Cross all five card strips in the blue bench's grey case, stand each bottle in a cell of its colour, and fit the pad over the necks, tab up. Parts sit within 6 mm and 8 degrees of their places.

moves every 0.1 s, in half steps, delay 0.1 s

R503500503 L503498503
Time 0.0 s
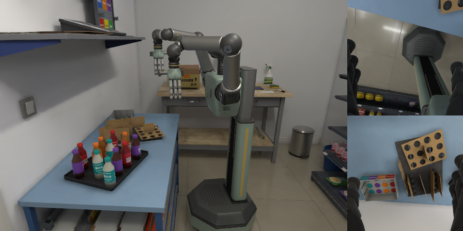C519 R479551641500600500509500400126t500425645i523574647m500574647r477574647e550499674 L506574560500600500490500599126t500576645i523426647m500426647r477426647e576506531

hold
Re493496508 L503494503
Re489492514 L501488502
Re484488518 L503484503e496486501
Re480486524 L503482503e497482500
Re475482530 L503478503e497478500
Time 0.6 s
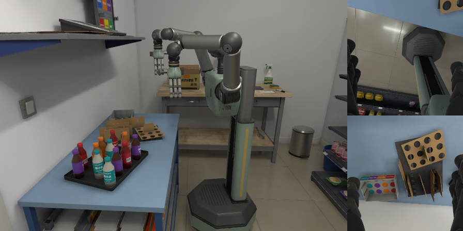C519 R479551641500600500510500400126t500425645i523574647m500574647r477574647e547496678 L506571560500600500490500599126t500576645i523426647m500426647r477426647e576503531

Re471480534 L503474503e496474501
R504500505e469480538 L503470503e496472501
Re469478538 L503468503e498468501
Re469476538 L501464502e496464501
R503498503e468474536 L501460502e496462501
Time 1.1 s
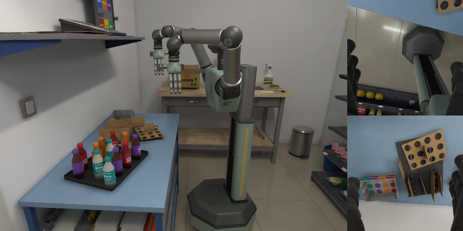C519 R479551641500600500509500400126t500425645i523574647m500574647r477574647e539490689 L506563560500600500490500599126t500576645i523426647m500426647r477426647e576495531

Re470476532 L503458503e496460501
Re471476531 L503458503e497460503
Re473476527 L504456502e497458503
Re473476524 L504454502e498458504
Re474478521 L503454503e497458505
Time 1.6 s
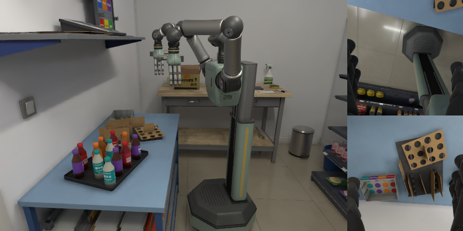C519 R479551641500600500509500400126t500425645i523574647m500574647r477574647e532483697 L506552560500600500490500599126t500576645i523426647m500426647r477426647e576484532

R503498503e475476517 L503454503e497458505
Re477476516 L501456502e497458505
Re476478514 L501458502e497460503
R503498503e477478513 L503458503e496460501
Re478478510 L504460502e496460501
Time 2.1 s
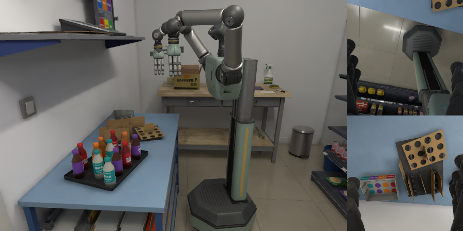C519 R479551641500600500509500400126t500425645i523574647m500574647r477574647e526477702 L506540560500600500490500599126t500576645i523426647m500426647r477426647e576472532

Re479478509 L503462500e496462501
R503498503e479478506 L501464502e494462499
R501498502501500502500e479478506 L503466503e495464497
Re479478506 L504470502e495464494
R503498503e484482505 L504474502e495472497
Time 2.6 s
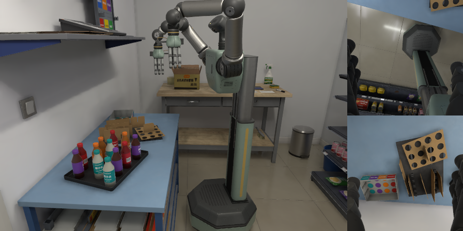C519 R479551641500600500509500400126t500425645i523574647m500574647r477574647e521470705 L506530560500600500490500599126t500576645i523426647m500426647r477426647e576462531

Re490488503 L503478503e494478499
Re493492501 L503480503e495484504
Re493494501 L501482502e495486504
R504496502 L503488500e497490503
L504494502
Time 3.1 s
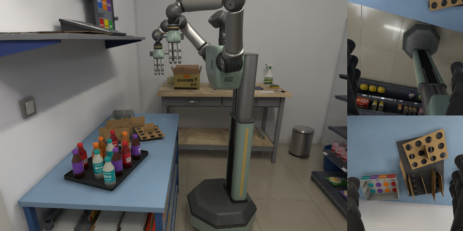C519 R479551642499600500509500400126t500425645i523574647m500574647r477574647e519467706 L506525560500600500490500599126t500576645i523426647m500426647r477426647e576457531

hold
R501498502
hold
hold
R504502505 L503498500
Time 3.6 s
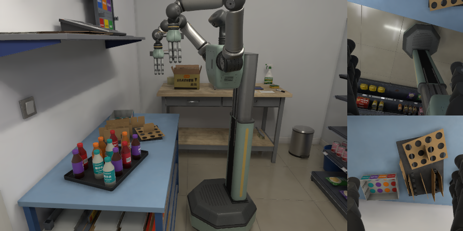C519 R479551641500600500509500400126t500425645i523574647m500574647r477574647e519467706 L506525560500600500490500599126t500576645i523426647m500426647r477426647e576457531

R501516514t500503500i500496500m500496500r500496500 L504498489
R498536530497502500500t500507500i500493500m500493500r500493500 L507496474
R492562550t500510500i500490500m500490500r500490500 L512496452e527494501
R489584566497504500500t500511500i500490500m500490500r500490500 L517498432e538492503
R489596573497506500500t500509500i500489500m500489500r500489500 L521498414e537496501
